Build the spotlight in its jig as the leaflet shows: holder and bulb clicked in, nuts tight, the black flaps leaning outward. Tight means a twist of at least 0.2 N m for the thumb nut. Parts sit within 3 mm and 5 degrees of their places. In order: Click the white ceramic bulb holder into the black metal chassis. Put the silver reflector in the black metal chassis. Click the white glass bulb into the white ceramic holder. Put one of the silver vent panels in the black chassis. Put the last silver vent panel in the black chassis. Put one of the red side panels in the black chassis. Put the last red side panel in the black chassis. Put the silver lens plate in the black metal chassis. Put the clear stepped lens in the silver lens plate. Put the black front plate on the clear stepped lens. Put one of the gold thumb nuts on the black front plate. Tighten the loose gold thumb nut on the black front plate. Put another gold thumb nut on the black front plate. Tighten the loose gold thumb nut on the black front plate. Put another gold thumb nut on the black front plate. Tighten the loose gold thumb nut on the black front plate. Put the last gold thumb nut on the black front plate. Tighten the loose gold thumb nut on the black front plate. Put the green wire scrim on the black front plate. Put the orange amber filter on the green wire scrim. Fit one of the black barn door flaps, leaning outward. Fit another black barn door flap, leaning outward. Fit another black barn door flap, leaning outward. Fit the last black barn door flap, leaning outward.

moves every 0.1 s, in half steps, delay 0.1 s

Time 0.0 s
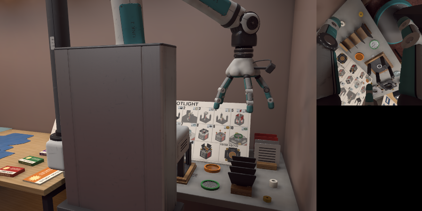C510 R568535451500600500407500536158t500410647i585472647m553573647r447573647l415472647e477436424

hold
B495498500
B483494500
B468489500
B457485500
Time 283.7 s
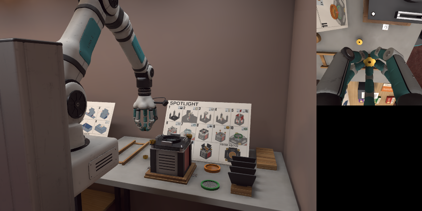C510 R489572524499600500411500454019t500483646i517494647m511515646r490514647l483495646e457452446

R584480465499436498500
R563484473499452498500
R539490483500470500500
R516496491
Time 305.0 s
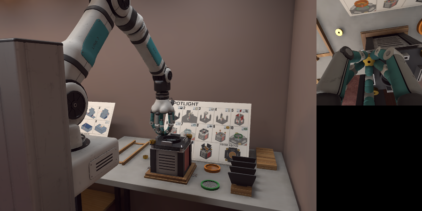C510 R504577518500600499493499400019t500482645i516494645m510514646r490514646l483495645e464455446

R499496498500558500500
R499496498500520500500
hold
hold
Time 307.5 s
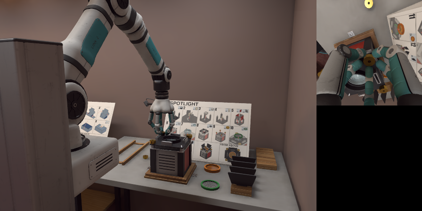C510 R503576518501600500600499499031t500477646i522493646m514519646r486519647l478493646e463454446

R501498498498396501500
R499498498498396501500
R499498498500394500500
R499498498500394500500
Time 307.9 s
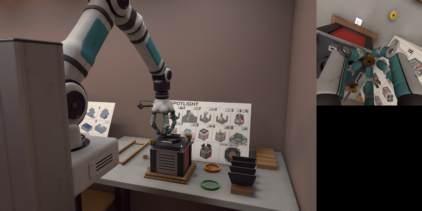C510 R503577518500600500572500569031t500477646i522493646m514520646r486519647l477493646e463454446

R501498498500396500500
R501498498500396500500
R501498498500394500500
R499498498500394500500
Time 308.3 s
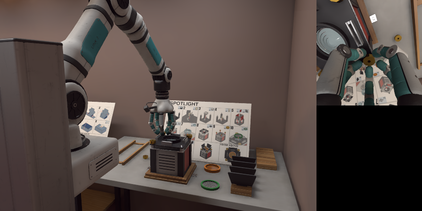C510 R503576518500600500503500600031t500477646i522493646m514520646r486519647l477493646e463454446

R499498498500394500500
R499498498500396500500
R501498498500396500500
R501498498500394500500
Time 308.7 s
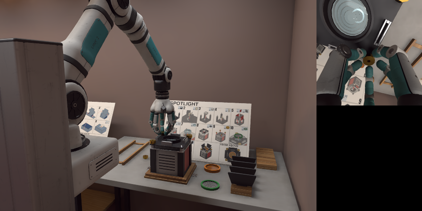C510 R503576518500600500432499573031t500477646i522493646m514520646r486519647l477493646e463454446

R499498498500394500500
R499498498499396498500
R499498498499396498500
R499498498500394500500
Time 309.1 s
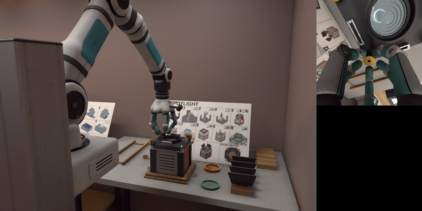C510 R503576518500600500400500495031t500477646i522493646m514520646r486519647l477493646e463454446

R501498498500394500500
R501498498500394500500
R499498498500404500500
R499498498500442500500
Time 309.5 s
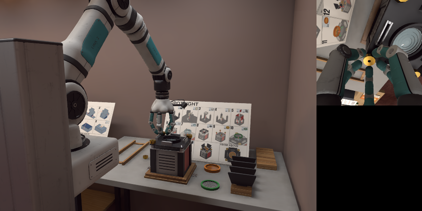C510 R503576518500600499426500433031t500477646i522493646m514520646r486519647l477493646e463454446

hold
hold
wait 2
R501500498
hold
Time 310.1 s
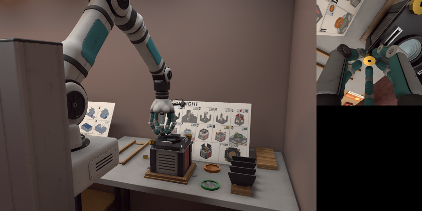C510 R503576518500600499437500422031t500477646i522493646m514520646r486519647l477493646e463454446

hold
Rr500499500
Rt500503500i498501500m498497500r502497500l503501500
Rt500504500i496501500m498496500r503496499l504501500
R499500498500502500500t500504500m497496500r503496499
R499500498500506500500t500504500i496501500m497496500r503496500l504501500
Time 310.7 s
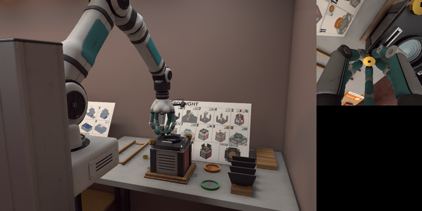C510 R504577518500600499437500422027t500479646i521493646m513518647r487517647l479493646e464454446

R499498498500516500500t500500501i496501500m497496500r500501500l504502500
R501498498500528500500t500499500i501500500m500500499r500501500l504502500
R501500498500558500500t500502499i499501499m498498499r501498499l501500499
R499500498502588499500t500510495i488504493m491489492r508488493l512503493
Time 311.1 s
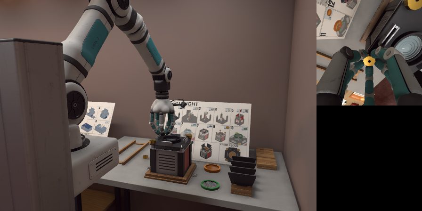C510 R504577518500600499429500430024t500480647i519493647m512516647r488517647l482495647e464455446

R499498498502602499500t500517491i479507487m485481486r514481487l521506486
R499498498500604500500t500521487i472509481m481476479r517476480l528508480
R499498498501606502500m481477480r517477481
R499496498500606500500i474510482l527506481
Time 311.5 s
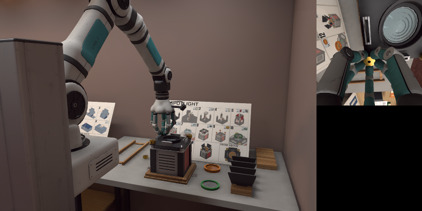C510 R503577518500600500400500492019t500482646i516493645m512513646r490514646l483496646e464455446

R499496498500606500500m480479481l527505482
R499496498500606500500i475511482
R499496498502606499500
R499496498502604499500
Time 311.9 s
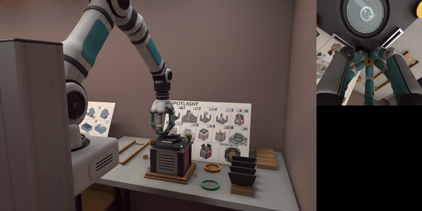C510 R503577518500600500431500572019t500482646i516494645m512513646r490514646l483496646e464454446

R499496498500604500500
R499496498500606500500
R499496498500606500500
R499496498500606500500
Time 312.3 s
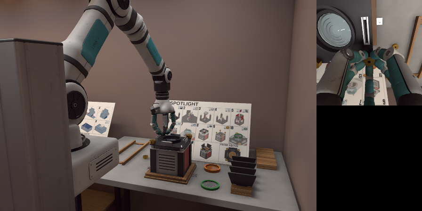C510 R503577518500600500501500600019t500482646i516494645m512513646r490514646l483496646e463454446

R499496498500606500500m479480481r516477481l528504482
R499496498502604499500
R501496498502604499500
R501496498502606499500
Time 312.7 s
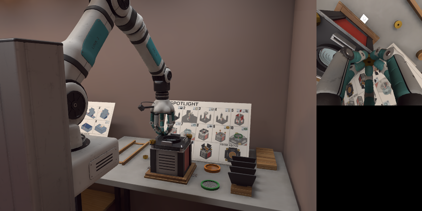C510 R503577518500600500563500577019t500482646i516494645m511513646r489514646l483495646e463454446

R501496498501606502500
R499496498501606502500
R499496496500606500500i475509483r518478481l528506481
R499496496502604499500
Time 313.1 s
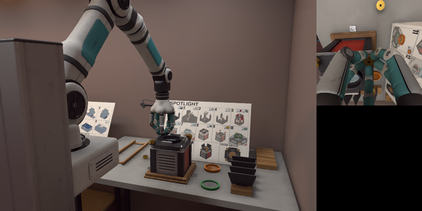C510 R504577519500600500599500510019t500482646i516495645m510514646r489514646l483495646e464455446

R499496496502604499500
R499496498500606500500
R499498498500606500500
R499496498500606500500
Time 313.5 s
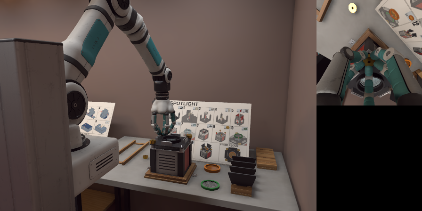C510 R504577518500600500578500438019t500482646i516495645m511514646r489514646l483495646e464454446

R499496498500606500500
R499498498500604500500i475508483m481478481r519478481l527507482
R499496498502604499500
R499496498500596500500
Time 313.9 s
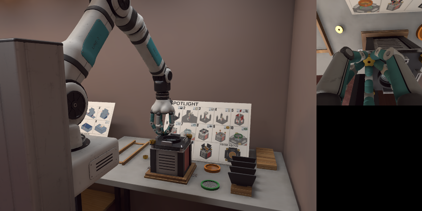C510 R504577518500600499512499401019t500482646i516495645m511514646r489514646l483495646e464455446

R499496498500558500500
R499496498500520500500
Rt500517490i478508486m481482484r516480484l524504485
Rt500514492i482506489m484486488r513483488l520503489
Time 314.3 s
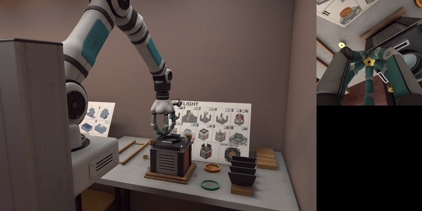C510 R504577518500600500467499405019t500482646i516494645m511513646r490514646l483496646e464455446

hold
Ri483506489m485485488r513484488l519503489
Rt500507497i492503496m492493495r507492495l510501496
Rt500499500i499500500m500499500r501500500l501500500
R499498498500498500500i501500500m501500500r500501500l499500500
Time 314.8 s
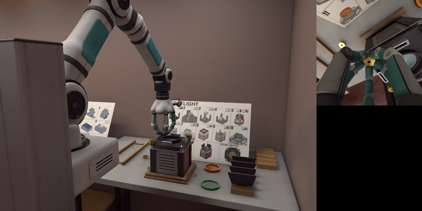C510 R504577518500600499468499405020t500482646i517494646m511514646r489515646l482496646e464455446

R499498498500496500500m500500499
R499498498500490500500t500500499i500500499m500501499r500500499
R499498498500480500500t500499499i501499499r499501499l499500499
R499498498500454500500t500497499i502499499m501502499r498502499l497499499
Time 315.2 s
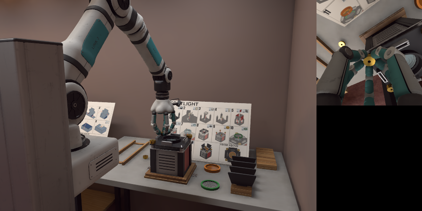C510 R503577518500600499473499404024t500480646i519493646m513516647r488516646l481495647e464455446

R499498498500420500500t500497500r498503500
R501498498502400499500t500499500r499502500l498499500
R501498498502394499500m501502501
R501498496500392500500t500500501i501500501l499499501
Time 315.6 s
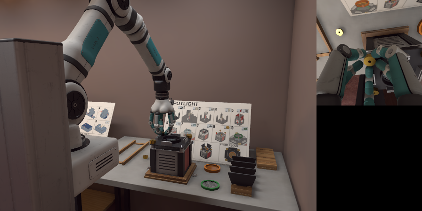C510 R504577519500600500532500405029t500477646i521493645m514517646r487519646l478494646e463454446

R499500496498392501500t500499501i502500501r499501501
R499500498500392500500m500501500l499499501
R499498498500392500500t500499500
R501498498500394500500l500499500
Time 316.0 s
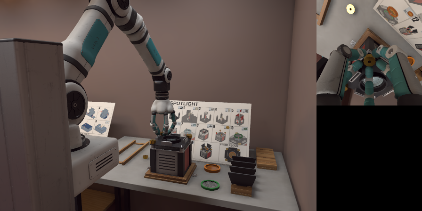C510 R503577518500600500585500448031t500477646i522493646m514518647r486519647l477493647e463454446

R501498498500394500500
R501498498500392500500
R499498498500392500500
R499498498500392500500
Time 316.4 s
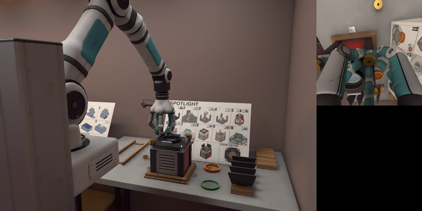C510 R504577518500600500597500524031t500476646i522493646m514519646r486519647l478493647e463454446

R501498498500392500500
R501498498500394500500
R499498498500394500500
R499498498500392500500
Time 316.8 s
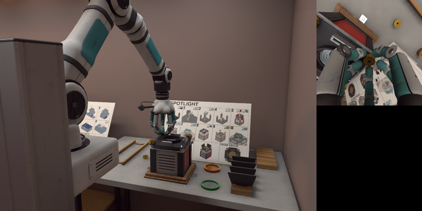C510 R504577518500600501542499591031t500476646i522493646m514519646r486519647l478493647e464454446

R499498498500392500500
R501498498500392500500
R501500498499392498500
R501500498499392498500
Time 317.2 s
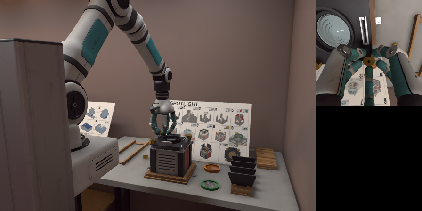C510 R504577518500600500465499593031t500476646i522493646m514519646r486519647l478493647e464454446

R499498498500394500500
R499496498500394500500
R499498498500392500500
R499498498500392500500
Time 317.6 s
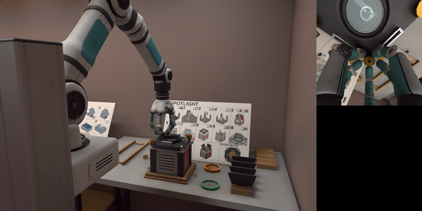C510 R504577518500600500413500549031t500476646i522493646m514519646r486519647l478493647e464454446

R501498498500392500500
R501498498500392500500
R501498498500410500500
R499498498500450500500
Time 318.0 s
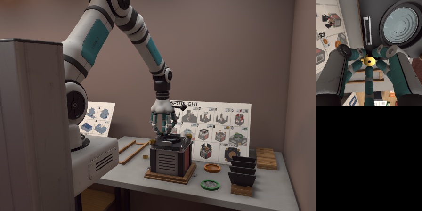C510 R504577518499600500404499472031t500476646i522493646m514519646r486519647l478493647e464455446

hold
hold
Rt500501500m499500500r501499500l501500500
Rt500504500i497501500m497497500r503496500l504501500
R501498498500504500500t500505500i496501500l505502500
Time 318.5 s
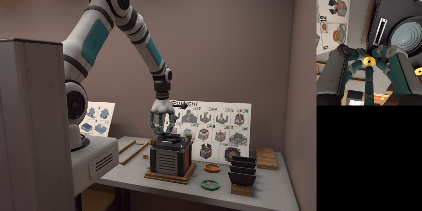C510 R503577518500600500412499452031t500477646i522493646m514519646r486519647l478493647e464455446

R501498498500506500500t500505500m497496500r503495500l505502500
R499498498500514500500t500505500i496502500m497496500r503495500l505502500
R499498498502528499500t500499500i496502500m500499500r501499499l501500500
R499500498502560499500t500504498i494502497m496495497r505494496l507502497
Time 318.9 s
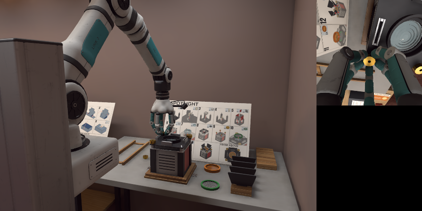C510 R504577518500600499410499457023t500481647i519493647m512516647r489516648l482494647e464455446

R501500496500592500500t500512493i484505490m489486490r511484489l517505490
R501500498500606500500t500517490i479507485m485482485r514479485l523507485
R501498498500608500500t500518489i477508484m485481484r514478483l525508483
R499498498500608500500t500519488i475508483m483479482r515476481l526508481
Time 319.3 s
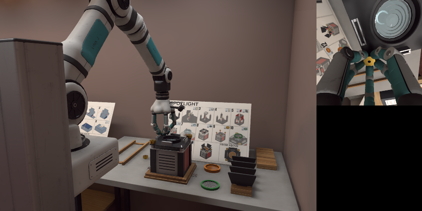C510 R504577518500600500401500514020t500482646i517494646m511514646r490515647l483494646e464455446

R499498498500606500500t500520488i474508482m483478482r516475480l527509480
R499496498500604500500
R499496498500604500500r515475481
R499498498500604500500
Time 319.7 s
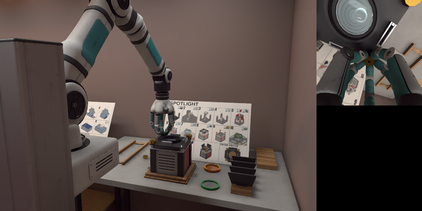C510 R504577518500600500440500580019t500482646i517495645m511514646r491515646l484494646e464455446

R499496498502604499500
R499496498502604499500
R499498498501604502500
R499496498501604502500
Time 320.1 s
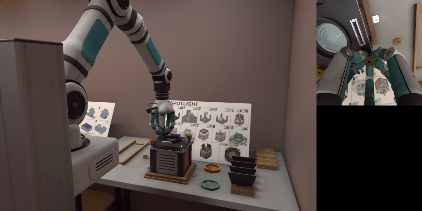C510 R504577518501600500512500599019t500482646i517495645m510514646r491515646l484494646e463454446

R499496498500604500500
R499498498502604499500
R499496498502604499500i474507482r514475481l526510481
R499496498500604500500
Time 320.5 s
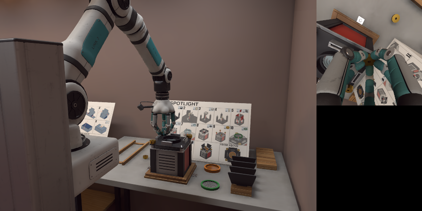C510 R504577518500600500583500555019t500482646i517495645m510514646r491515646l484494646e464454446

R499498498500604500500
R499496498502606499500
R499496498502606499500
R499496498500604500500
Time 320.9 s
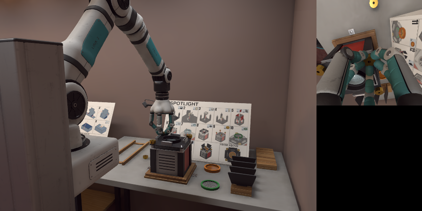C510 R504577518501600500600499491019t500482646i517495645m511514646r490515646l484494646e463454446

R499496498500604500500t500518490i477506485m484481485r512477484l524509484
R502496499502592499500t500517490m484483486r511477485l523507485
R501496498502554499500t500514492i483508489m483488488r508480488l520502488
Ri485511489m481490488r507478487l522497487
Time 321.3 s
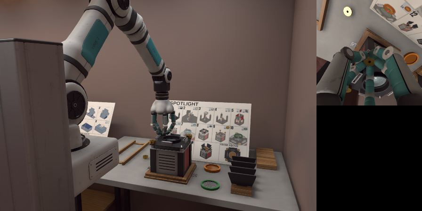C510 R503577518500600500568499427019t500483646i515490645m514511646r492516646l483500646e464455446

Rt500517490i483514487m479488486r508475484l526496485
Rt500519489i480515485m477486484r509473482l529497483
Rt500520487i478516483m476485481r510472480l530498480
Rm475485482l530498480
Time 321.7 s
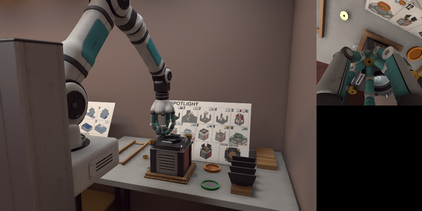C510 R504577518500600500562500422019t500483646i515491645m514511646r491515646l483498646e464454446

Ri479516483l531497480
Rl531497480
hold
Ri479516483m475485482l531497480
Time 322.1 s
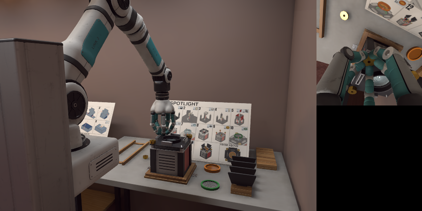C510 R504577518500600500562500422019t500482646i515492645m512512645r490514646l483497646e464454446

hold
hold
R499494496500518500500m475486482l532496480
R499494496500538500500
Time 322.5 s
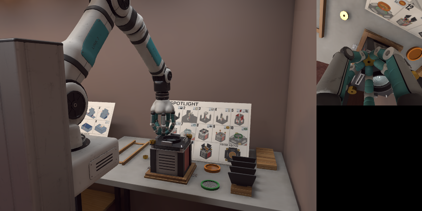C510 R504577518500600500562500421019t500482646i516493645m512513646r489514646l483496646e464454446

R499496498500536500500
R499496498500520500500
hold
Ri479515484m475486482l532496479
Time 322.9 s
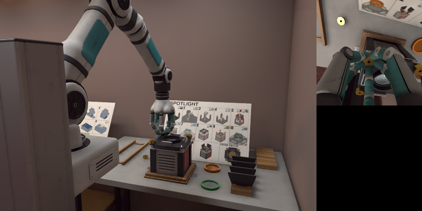C510 R504577518500600499546499411019t500482646i516493645m511513646r489514646l483495647e464455446

Rt500519489i480511486m478485483r513477483l530500480
Rt500509495i491506494m491493494r505488493l514500493
R499494496t500499500i499500500m499500500r500499500l500501500
Ri501500500m500501500r499500500l500499500
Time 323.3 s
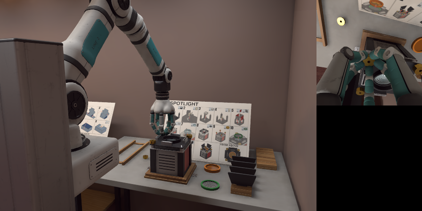C510 R504577518500600499546499411021t500481646i516492645m513513646r489515647l482496647e464455446

Rl500499500
Rt500500499i500501499m499501499r499500499l500499499
R499498498t500499499i501501499m500502499r499501499l499499499
Rt500495499i505500499m502505499r496505499l494497499
Rt500494500i507500500m502507500r496505500l494497500
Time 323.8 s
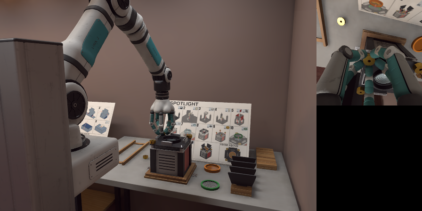C510 R504577518500600499545499411024t500479646i518492646m514515646r488516646l480495647e463454446

Rt500496501
Ri503500502m501503501r499502501l498499501
Ri501500501
hold
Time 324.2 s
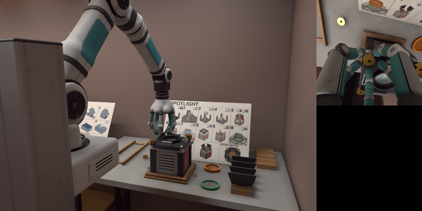C510 R503577518500600499545499411036t500474647i525492646m516521646r485521647l475492647e463454446

Rl501500500
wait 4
R501500498
hold
hold
R499476498
R495452497502496499500
R485442490502484499500
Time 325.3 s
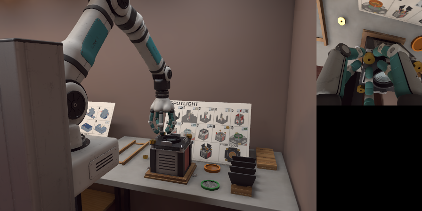C510 R503572518501600500546500411036t500474647i525492646m515521646r485521647l475492647e462453444

R470450481500472500500
R452472474498454501500
R435498466498436501500
R423524460501424502500
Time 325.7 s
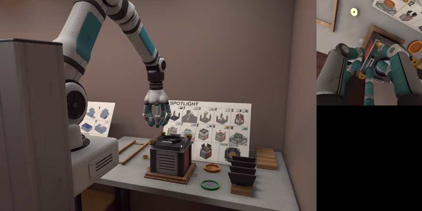C510 R495566514501600500567499426036t500474647i525492646m515521646r485521647l475492647e458448439

R419540461501418502500
R431552475500414500500
R446554492500412500500
R466556511498414501500
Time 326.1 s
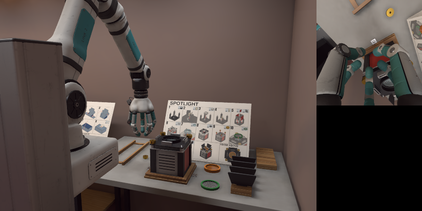C510 R480575508501600500598499479036t500474647i525492646m515521646r485521647l475492647e452445436

R480556526498414501500
R492556541501414502500
R501556551501412502500
R510556561500412500500
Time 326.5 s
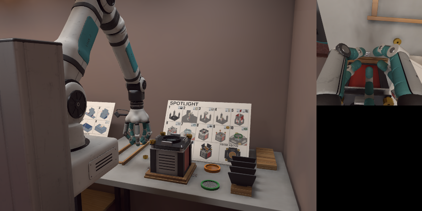C510 R476589517500600499587500549036t500474647i525492646m515521646r485521647l475492647e454454449

R516554568502414499500
R521552571502418501500
R522546567502426499500
R521536554502442499500
